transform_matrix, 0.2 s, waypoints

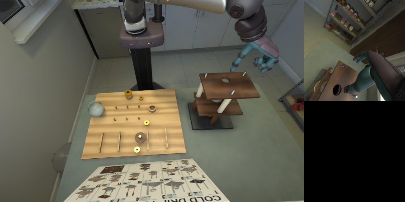R 597 429 318, 8 -1 -100, 9 100 0, 84, tips 15 -3 124, 24 96 126, 7 97 125, -10 40 66, -22 40 59. Base. Camera 955 91 662, -58 -2 -82, 4 100 -5
matrix: -0.993 0.094 0.077 0.597 0.094 0.996 -0.010 0.429 -0.077 -0.003 -0.997 0.318; gripper: 0.084; thumb: 0.015 -0.003 0.124; index: 0.024 0.096 0.126; middle: 0.007 0.097 0.125; ring: -0.010 0.040 0.066; little: -0.022 0.040 0.059
base: 0.000 0.000 0.000

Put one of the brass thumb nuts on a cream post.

matrix: -0.993 0.095 0.076 0.597 0.095 0.995 -0.011 0.429 -0.076 -0.004 -0.997 0.326; thumb: 0.015 -0.002 0.124
